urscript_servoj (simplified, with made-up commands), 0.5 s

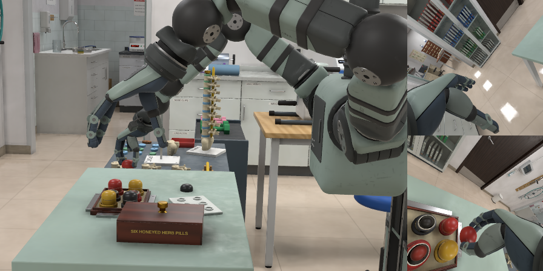R joints 133 7 -1 94 22 -5 21, 589 -332 101, -2 -1 -100, 80 -61 -1, 32, tips 13 15 104, 20 59 105, 5 58 106, -9 34 51. L joints 167 61 41 103 74 -15 -54, 468 377 309, 0 0 -100, -100 0 0, 81, tips 13 10 103, 18 -89 104, 3 -89 105, -11 -90 102. Torso joints 675. Base. Camera 329 1215 482, 3 -98 -19, -100 -4 3
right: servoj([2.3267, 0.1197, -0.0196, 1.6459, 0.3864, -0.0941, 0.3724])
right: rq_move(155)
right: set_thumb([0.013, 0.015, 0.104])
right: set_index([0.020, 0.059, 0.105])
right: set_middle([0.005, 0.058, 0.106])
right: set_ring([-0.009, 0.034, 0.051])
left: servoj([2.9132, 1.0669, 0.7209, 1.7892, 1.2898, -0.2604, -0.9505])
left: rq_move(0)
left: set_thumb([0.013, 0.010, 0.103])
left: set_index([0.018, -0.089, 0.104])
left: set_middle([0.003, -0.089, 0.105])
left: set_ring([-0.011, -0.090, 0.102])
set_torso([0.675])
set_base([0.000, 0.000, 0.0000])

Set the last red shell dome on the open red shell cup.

right: servoj([2.3323, 0.0036, 0.0946, 1.7778, 0.4715, -0.0337, 0.5466])
right: rq_move(205)
right: set_thumb([0.013, 0.027, 0.102])
right: set_index([0.019, 0.054, 0.104])
right: set_middle([0.005, 0.053, 0.104])
right: set_ring([-0.009, 0.035, 0.047])
left: servoj([2.9128, 1.0660, 0.7217, 1.7903, 1.2893, -0.2602, -0.9485])
